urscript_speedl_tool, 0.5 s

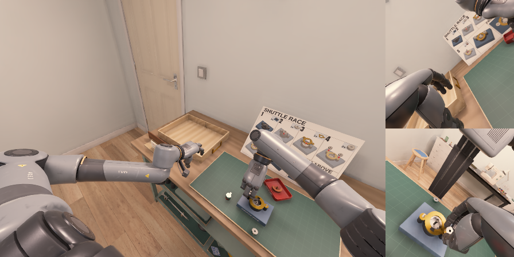R 244 562 343, 1 100 0, -66 0 -75, 11, tips 17 34 122, 25 61 124, 6 62 124, -13 41 65. L 8 515 484, 13 94 32, -64 33 -70, 69, tips 16 -4 124, 27 -89 125, 6 -89 125, -13 -40 67. Camera 1440, 0 57 82, 100 0 0

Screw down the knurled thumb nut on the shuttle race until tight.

speedl(in_tool([0.000, 0.002, 0.002, -0.01, 0.01, 1.27]), a=5) # right
rq_move(255) # right
set_thumb([0.001, 0.009, -0.005]) # right
set_index([0.000, -0.008, -0.003]) # right
set_middle([0.000, -0.007, -0.001]) # right
set_ring([0.000, 0.000, -0.009]) # right
speedl(in_tool([0.000, 0.000, 0.000, 0.00, 0.00, 0.00]), a=5) # left
rq_move(71) # left
set_thumb([0.000, 0.000, 0.000]) # left
set_index([0.000, 0.000, 0.000]) # left
set_middle([0.000, 0.000, 0.000]) # left
set_ring([0.000, 0.000, 0.000]) # left
